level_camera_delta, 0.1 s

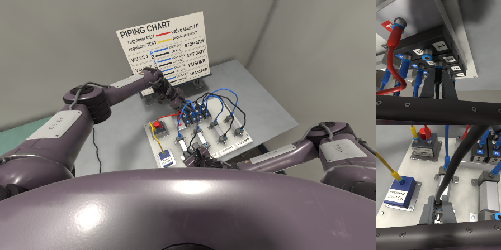R -4 651 198, -45 70 55, 77 0 63, 11. L 4 646 461, 66 75 -7, 9 1 100, 11. Base. Head 0 62. Camera 1566, 0 88 47, 100 0 0

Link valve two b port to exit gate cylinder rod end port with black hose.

R501512499498499499489 L501502501500500501489 B500500500 E499500
